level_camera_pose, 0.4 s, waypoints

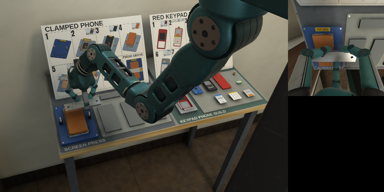R -180 754 788, 0 100 2, 99 0 -17, 40, tips 0 -24 151, 22 13 151, -31 18 152. Base. Camera 818, 4 67 74, 100 -7 0
R455689447500600502599500483040t500500500i500500500m500500500 B500500500

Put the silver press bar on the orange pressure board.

R449690439500600500599500483026t499504499i494501499m513491495
